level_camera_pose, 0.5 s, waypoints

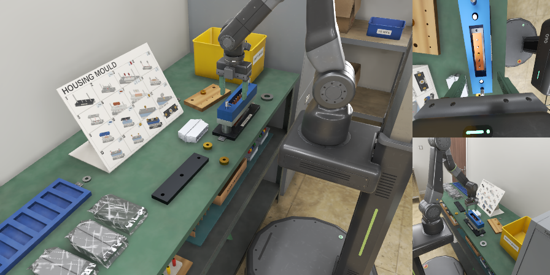R 82 618 1112, 1 100 0, 88 0 -47, 72. Base. Camera 761, -1 59 81, 100 2 0
R521654528501600500588500453072 B500500500

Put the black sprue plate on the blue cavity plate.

R500662493500600500586500449072
